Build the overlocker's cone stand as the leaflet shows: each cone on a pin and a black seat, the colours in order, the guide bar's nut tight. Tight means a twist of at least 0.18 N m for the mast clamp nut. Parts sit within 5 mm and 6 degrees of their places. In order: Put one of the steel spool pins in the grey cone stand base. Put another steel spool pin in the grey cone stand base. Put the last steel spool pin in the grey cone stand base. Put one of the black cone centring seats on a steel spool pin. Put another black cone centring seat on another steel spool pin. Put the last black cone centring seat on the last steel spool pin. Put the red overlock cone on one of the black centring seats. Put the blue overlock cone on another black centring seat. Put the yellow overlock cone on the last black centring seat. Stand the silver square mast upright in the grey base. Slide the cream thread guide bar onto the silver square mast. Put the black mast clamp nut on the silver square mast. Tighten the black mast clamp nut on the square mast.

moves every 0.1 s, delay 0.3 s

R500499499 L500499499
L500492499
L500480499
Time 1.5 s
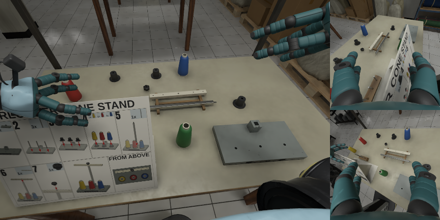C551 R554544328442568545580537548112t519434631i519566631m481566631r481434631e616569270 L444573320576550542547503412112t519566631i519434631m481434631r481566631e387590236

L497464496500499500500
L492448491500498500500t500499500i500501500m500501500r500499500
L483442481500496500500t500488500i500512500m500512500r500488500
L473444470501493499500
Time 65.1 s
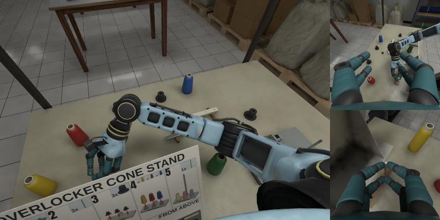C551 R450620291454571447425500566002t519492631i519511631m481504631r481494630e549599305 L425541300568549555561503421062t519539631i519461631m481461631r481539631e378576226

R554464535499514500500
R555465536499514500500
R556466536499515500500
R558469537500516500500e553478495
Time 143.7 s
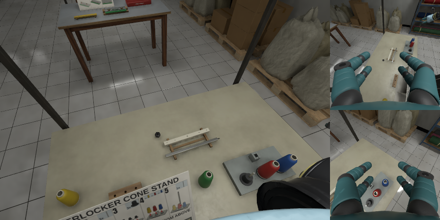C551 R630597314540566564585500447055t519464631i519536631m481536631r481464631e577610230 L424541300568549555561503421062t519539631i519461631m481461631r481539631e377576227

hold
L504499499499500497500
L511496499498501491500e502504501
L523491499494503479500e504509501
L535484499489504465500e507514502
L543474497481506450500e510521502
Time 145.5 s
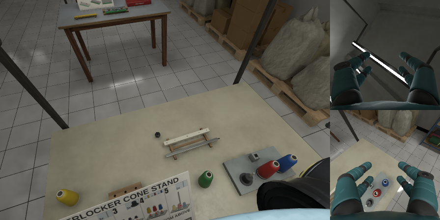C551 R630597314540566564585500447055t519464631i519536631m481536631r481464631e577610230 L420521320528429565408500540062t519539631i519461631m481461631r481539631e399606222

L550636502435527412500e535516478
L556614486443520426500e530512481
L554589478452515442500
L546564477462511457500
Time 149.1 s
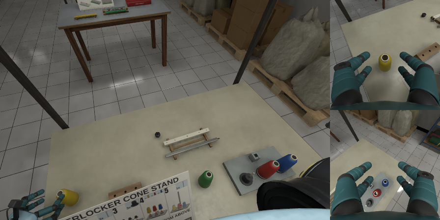C551 R630597314540566564585500447055t519464631i519536631m481536631r481464631e577610230 L398659279516566574598500479062t519539631i519461631m481461631r481539631e427604174

hold
hold
hold
hold
L500501501
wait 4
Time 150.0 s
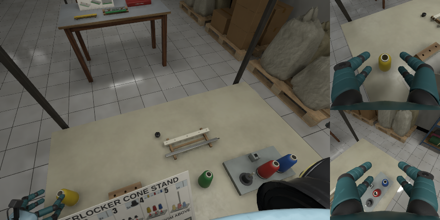C551 R630597314540566564585500447055t519464631i519536631m481536631r481464631e577610230 L398659279516566573598500479062t519539631i519461631m481461631r481539631e427605175

L501506506
L503513513
L504519518
L504521520
L503521519500500500500
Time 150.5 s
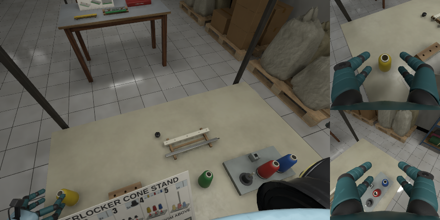C551 R630597314540566564585500447055t519464631i519536631m481536631r481464631e577610230 L398660281516566573598500479062t519539631i519461631m481461631r481539631e427606176

L503518516
L502513511
hold
hold
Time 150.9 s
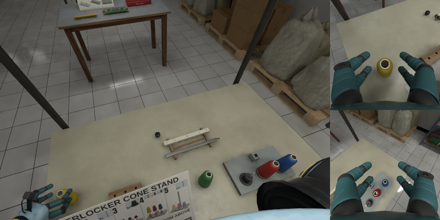C551 R630597314540566564585500447055t519464631i519536631m481536631r481464631e577610230 L399667286516566574598500479062t519539631i519461631m481461631r481539631e426609182

Lt500494500i500506501m500506501r500494501
Lt500488500i500512501m500513501r500488501
Lt500488499i500512500m500512500r500488500
Li500513498m500512498r500488498
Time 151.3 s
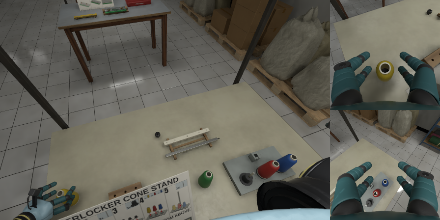C551 R630597314540566564585500447055t519464631i519536631m481536631r481464631e577610230 L400669288516566574598500479060t519538631i519461631m481461631r481539631e426610183

Lt500497500i500504500m500504500r500496500
Lt500492498i500512497m500513497r500487497
Lt500484495i500523492m500526491r500474491
Lt500501501i500498501m500501500r500499500
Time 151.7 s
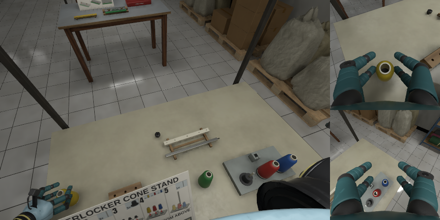C551 R630597314540566564585500447055t519464631i519536631m481536631r481464631e577610230 L400669288516566573598500479035t519526631i519475630m481472631r481528631e426610183

hold
Lt500510503i500486504
Lm500502500r500498500
hold
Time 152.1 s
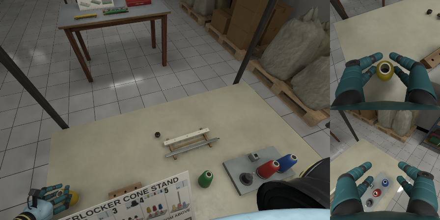C551 R630597314540566564585500447055t519464631i519536631m481536631r481464631e577610230 L400669288516566574598500479029t519524631i519478630m481472631r481528631e426610183

Lm500503500r500497500
L500498500t500495500i500505500m500501500r500499500
L500490500i500505500
L500478500t500495500i500505500
L500462500t500495500i500505500
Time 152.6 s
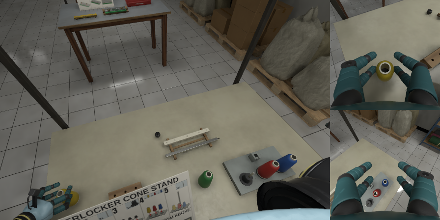C551 R630597314540566564585500447055t519464631i519536631m481536631r481464631e577610230 L400669288516566573598500479034t519525631i519475631m481472631r481528631e426610183

L500448500t500495500i500505500m500501500
L500439500t500495500i500505500
L500435500t500495500i500505500
L500435500t500495500i500505500
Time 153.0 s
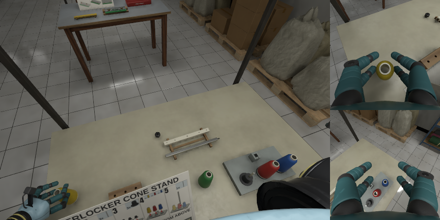C551 R630597314540566564585500447055t519464631i519536631m481536631r481464631e577610230 L400659288516566573598500479021t519518631i519481631m481472632r481528631e425608181

L500438500t500495500i500505500
L500447500t500495500i500505500
L500459500t500495500i500505500
L500474500t500495500i500505500
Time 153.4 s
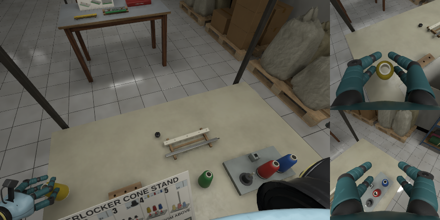C551 R630597314540566564585500447055t519464631i519536631m481536631r481464631e577610230 L400639288515566573598500479009t519512631i519487631m481472632r481528631e422606178

Lt500495500i500505500
Li500505500
Lt500494497i500510495m500513497r500488497
Lt500491495i500515492m500519495r500482495
